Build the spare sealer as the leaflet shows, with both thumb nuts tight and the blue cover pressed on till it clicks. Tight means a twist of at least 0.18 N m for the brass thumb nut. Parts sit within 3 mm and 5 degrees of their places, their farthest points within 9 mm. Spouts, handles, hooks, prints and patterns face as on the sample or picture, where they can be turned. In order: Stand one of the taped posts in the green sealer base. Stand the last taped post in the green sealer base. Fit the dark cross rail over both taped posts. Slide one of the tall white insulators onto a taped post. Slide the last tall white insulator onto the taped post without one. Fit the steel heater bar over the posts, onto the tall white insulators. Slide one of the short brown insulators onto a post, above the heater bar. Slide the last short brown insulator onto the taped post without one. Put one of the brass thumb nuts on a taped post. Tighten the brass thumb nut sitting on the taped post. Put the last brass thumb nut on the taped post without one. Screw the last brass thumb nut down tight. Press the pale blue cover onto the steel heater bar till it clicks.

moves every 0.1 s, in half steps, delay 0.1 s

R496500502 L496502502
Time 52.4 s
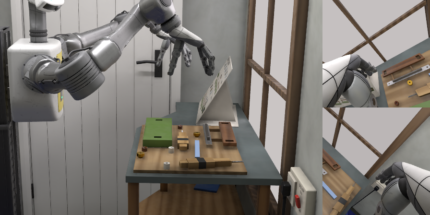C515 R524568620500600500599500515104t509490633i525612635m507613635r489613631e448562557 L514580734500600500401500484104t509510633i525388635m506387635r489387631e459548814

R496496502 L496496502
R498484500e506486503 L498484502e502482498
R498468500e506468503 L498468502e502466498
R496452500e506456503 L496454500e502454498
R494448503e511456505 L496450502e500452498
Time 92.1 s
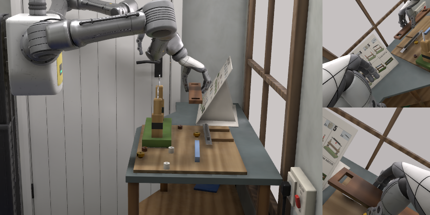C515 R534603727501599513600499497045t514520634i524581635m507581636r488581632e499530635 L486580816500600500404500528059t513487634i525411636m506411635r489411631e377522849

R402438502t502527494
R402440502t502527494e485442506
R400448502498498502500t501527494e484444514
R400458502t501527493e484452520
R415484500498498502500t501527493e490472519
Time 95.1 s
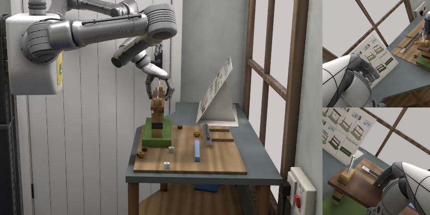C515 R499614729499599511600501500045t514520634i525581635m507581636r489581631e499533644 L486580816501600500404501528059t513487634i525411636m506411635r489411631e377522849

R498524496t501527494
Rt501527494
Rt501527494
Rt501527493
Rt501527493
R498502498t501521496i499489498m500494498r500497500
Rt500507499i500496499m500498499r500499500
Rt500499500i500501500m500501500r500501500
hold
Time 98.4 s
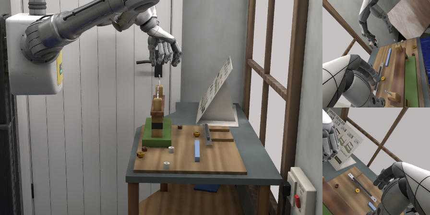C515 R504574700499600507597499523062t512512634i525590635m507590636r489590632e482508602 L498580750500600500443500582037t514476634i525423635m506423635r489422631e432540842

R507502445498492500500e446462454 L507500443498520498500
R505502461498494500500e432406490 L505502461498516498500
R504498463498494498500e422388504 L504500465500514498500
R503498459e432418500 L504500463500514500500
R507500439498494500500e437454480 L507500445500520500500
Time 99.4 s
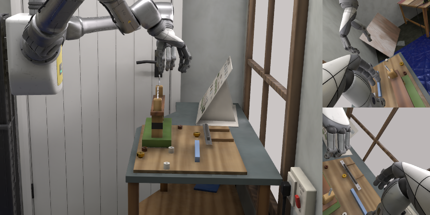C515 R511574662499600504591499541062t512512634i525590635m507590636r489590632e449500572 L504580712499600500485500599037t514476634i525423635m506423635r489422631e464544815

R515500391496484499500e435554444 L515506395498540498500
R515504391496484499500 L515516395498538498500
R517510391496486499500 L516534399500538500500
R517516395496488500500 L515550408500538498500
R514520414496492500500 L513570422498538498500
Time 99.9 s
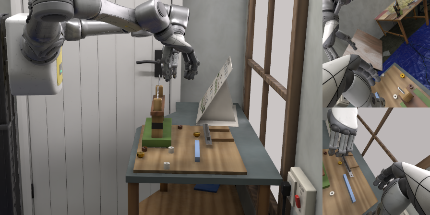C515 R515575635500600502585499552062t512512634i525590635m507590636r489590632e430515556 L508582687500600500517500599037t514476634i525423635m506423635r489422631e479548785

R507524445 L509586440498538498500e515542407
R501522474 L505600459500540498500
R499512492 L503604477500538498500
L499610488500536498500
L498612496500534498500
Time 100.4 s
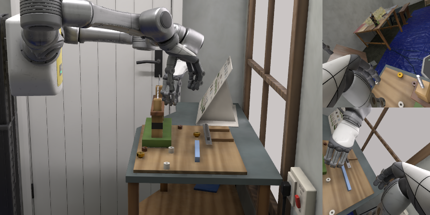C515 R518580618500600501583500556062t512512634i525590635m507590636r489590632e425519554 L512603669500600500551500586037t514476634i525423635m506423635r489422631e482560762

L498610500500530498500e490550451
L498606502500522498500e489544457
L498590502500512498500e490538467
L496570502
L496542502
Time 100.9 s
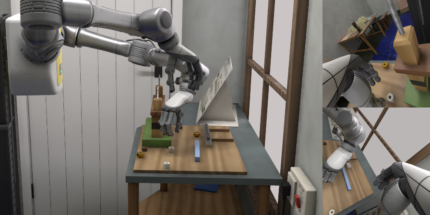C515 R518580618500600500583500556062t512512634i525590635m507590636r489590632e425519554 L512631668500600500571500570037t514476634i525423635m506423635r489422631e479574751

hold
L498504502500500500500
hold
hold
hold
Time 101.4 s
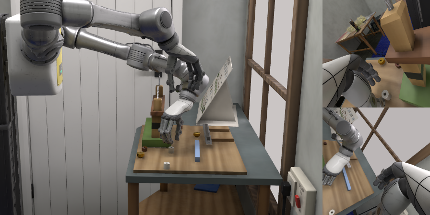C515 R518580618500600500583500556062t512512634i525590635m507590636r489590632e425519554 L512639668500600500572500570037t514476634i525423635m506423635r489422631e479577750

hold
hold
R497500504 L497498504
R497500506
L497500504
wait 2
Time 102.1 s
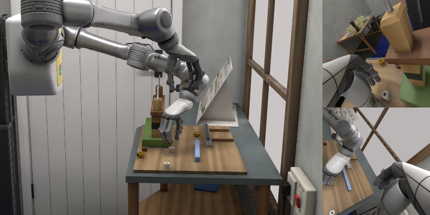C515 R518580619500600500583500556062t512512634i525590635m507590636r489590632e425519554 L512638669500600500572500570037t514476634i525423635m506423635r489422631e479577751

L498518502
L499534504
L496542502
L496536502
L496530502
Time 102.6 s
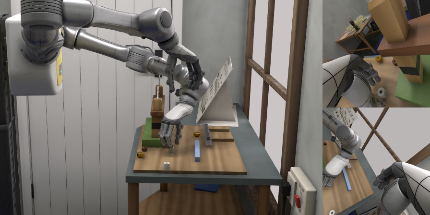C515 R518580619500600500583500556062t512512634i525590635m507590636r489590632e425519554 L512644669500600500572500570037t514476634i525423635m506423635r489422631e478580750

L498524502
L498514500
hold
hold
L496500502t500498500i500502500m500502500r500502500
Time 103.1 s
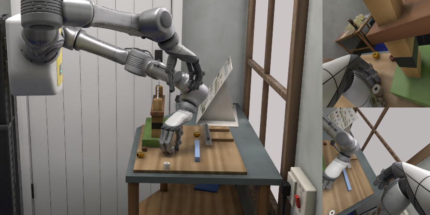C515 R518580619500600500583500556062t512512634i525590635m507590636r489590632e425519554 L512649669500600500572500570037t514476634i525423635m506423635r489422631e477583748

Lt501495500i500505500m500505500r500505500
Lt501492500i500508500m500508500r500508500
Lt502490500i500510500m500510500r500510500
Lt500497500i500502500m500501500r500506500
Lt500501500i500501500m500501500r500501500
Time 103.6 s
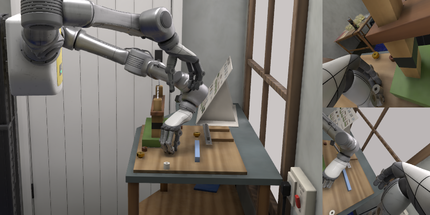C515 R518580619500600500583500556062t512512634i525590635m507590636r489590632e425519554 L512649669500600500572500570022t515469634i525431635m506431635r489430631e477583748

Lt500500501i500502500m500502500r500501500
Lt501497500r500502500
hold
Lt501494498i499503499m500502499
Lt501490497i499506498m500503499r500506500
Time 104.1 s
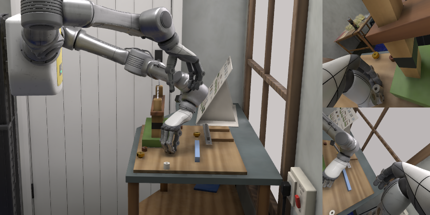C515 R518580619500600500583500556062t512512634i525590635m507590636r489590632e425519554 L512649669500600500572500570016t516466634i525434636m506434635r489434631e477583748

Lt501487496i499508497m500504498
Lt501488497
Lt500489497i499507498
Lt500490497m500504499
Lt500490497
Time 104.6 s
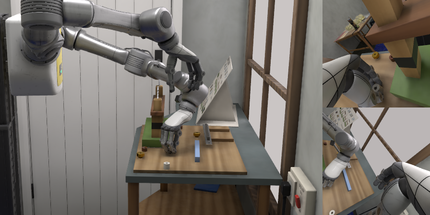C515 R518580619500600500583500556062t512512634i525590635m507590636r489590632e425519554 L512649669500600500572500570013t516464634i525435635m506435635r489440631e477583748

Lt500490497
L498498502t500490497
L498488502t500490497
L498472502t500490497
L496450502500498500500t500490497e513466508
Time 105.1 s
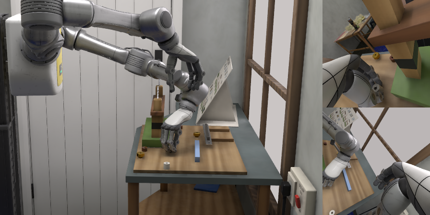C515 R518580619500600500583500556062t512512634i525590635m507590636r489590632e425519554 L512648669500600500572500570013t516464634i525435635m506435635r489440631e477582749

L496430502500494500500t500490497
L496412502500490500500t500490497
L495402505498484500500t500490497
L493398509498482500500t500490497
L492398513498482502500t500490497e511446539
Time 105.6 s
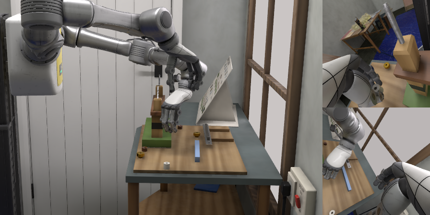C515 R518580619500600500583500556062t512512634i525590635m507590636r489590632e425519554 L511626669500600500565500576013t516464634i525435635m506435635r489440631e480573756

L488398518498482502500t499490497e509442541
L485400522498482502500t499490497e505446544
L479402529498482500500t499491497e500450552
L474406537498482502500t499491497e497452557
L466414549498482502500t499491497e492458565
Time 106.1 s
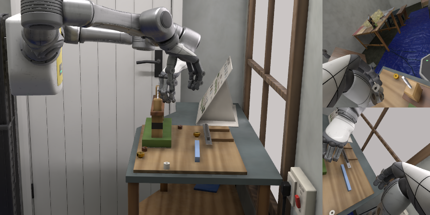C515 R518580619500600500583500556062t512512634i525590635m507590636r489590632e425519554 L509603674500600498553501585013t516464634i525435635m506435635r489440631e481560769

L463426557498482502500t499490497e487464572
L461448561498486502500t499489497m500504498e483472573
L463472557498490502500t499489497e482482567
Re504502500 L474500537t499489497e487498540
L488522518t499489497
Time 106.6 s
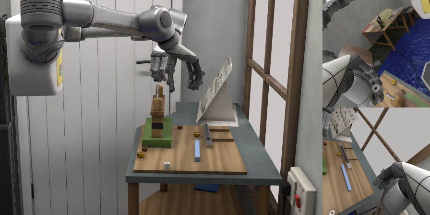C515 R518580619500600500583500556062t512512634i525590635m507590636r489590632e425519554 L499586688500600497540503592013t516464634i525436635m506435635r489440631e477551789

L497522504t499489497
L498512500t499489497
R496500502 Lt499489497
Lt499490497
L496502502t499491497i499506498
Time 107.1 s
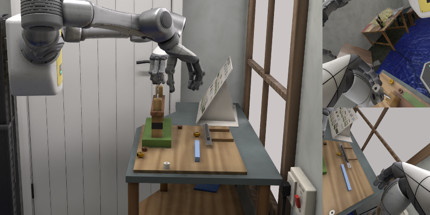C515 R518580619500600500583500556062t512512634i525590635m507590636r489590632e425520554 L499589689499600497540503591013t516464634i525436635m506435635r489440631e477553791

L498506502t499491498
L498512502t499491498
L498514502t499490497
L496512502t499490497m500503499
L496512502t498492498i500504499
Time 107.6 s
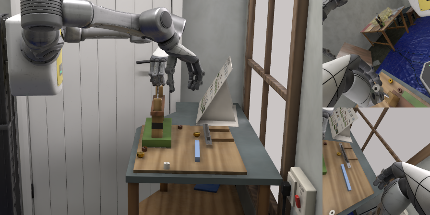C515 R518580619500600500583500556062t512512634i525590635m507590636r489590632e425520554 L499591689499600497540503591013t516464634i525436635m506435635r489440631e476554791

L496514502t498493498
L498522502t498494498m500503499
L498532502t498495498i499503499m500502499
L496540502t498496498
L496540502t498495498
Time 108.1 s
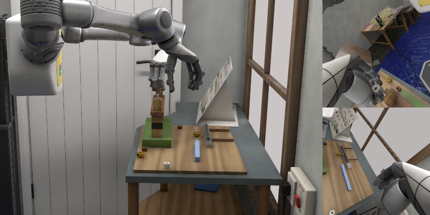C515 R518580619500600500583500556062t512512634i525590635m507590636r489590632e425520554 L499595689499600497540503591013t516465634i525436635m506435635r489440631e476557791

L496534502t498491498i499505499m500503499
L496524500t499489497i499506498m500504499
L496514500t498489497
Lt498489497
Lt498490497
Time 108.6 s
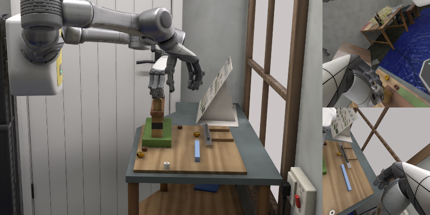C515 R518580619500600500583500556062t512512634i525590635m507590636r489590632e425520554 L498603689499600497540503591013t516464634i525436635m506435635r489440631e476562792

Lt498490497
Lt499492498i500504499m500503499
Lt499497500i500501500m500501500
Lt500501500i500499500m500499500
Lr500499500
Li500499500m500499500r500498500
Lt500501500i500499500m500499500
Lt500503500i500497500m500496500r500496500
Lt499508500i499492500m500491500r500491500
Li500491500m500491500r500489500
Lm500494500r500489500
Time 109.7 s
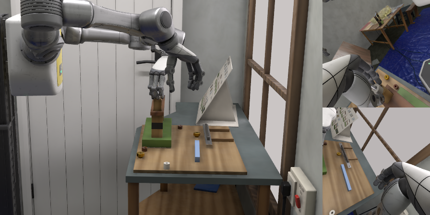C515 R518580619500600500583500556062t512512634i525590635m507590636r489590632e425520554 L498603689499600497540503591026t515471634i525429635m506428635r489433631e476562792

Lm500498500
hold
R496504502t500502500i500498500m500498500r500498500 L498498502
R493522507500496500500t501505500i500495500m500494500r500495500 L498488502
R487544510500492500500t501509500i500492500m500491500r500492500 L498472502
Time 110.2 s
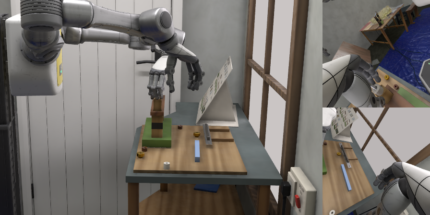C515 R518580619500600500583500556060t512513634i525589635m507589636r489589632e425520554 L498602689499600497540503591033t515474634i525425635m506424635r489424631e476562792

R484566514500480500500t502511500i500490500m500493500r500490500 L496446502
R480582519500470498500t501504500i500495500m500494500r500495500 L497424506e504450500
R476594521500464498500t501503500i500495500m500496500r500495500 L492414519e499440512
R476596521500462500500i500499500m500499500 L489420540
R476596519500462500500t501510498i500494499m500497499 L478448569502500500500
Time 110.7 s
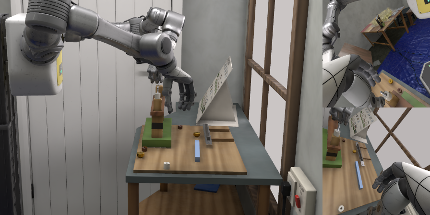C515 R514600623500600500567500574041t514522634i525579635m507579636r489579632e429520554 L498586692499600497540503591033t515474634i525425635m506424635r489424631e476553793

R478596521500462500500t500501500i500499500m500499500 L472474596
R478596519500462500500t500505499i500497499m500497499e565504524 L467492611
R480594519500462500500t499497501i500502500m500500501e570508528 L468498613
R484594514500466500500m500501500e570520528 L467502611502500502500
R485590512500470500500e563534522 L467502609
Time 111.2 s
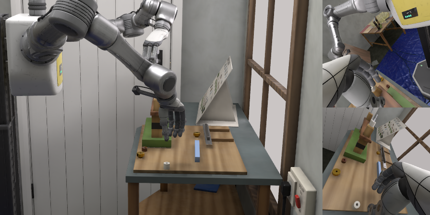C515 R509622627500600500542500591033t515527634i525576635m507576635r489578632e444522559 L492580714500600497540503592033t515474634i525425635m506424635r489424631e465549812

R489572509500480500500i500500501e548534516 L467502609
R491552505500490500500e532524512 L467504611502500502500
R494526503m500499500 L465504611
R496508502 L465504611502500500500e421488562
R498500502500500498500 L467502611504500500500e418480556
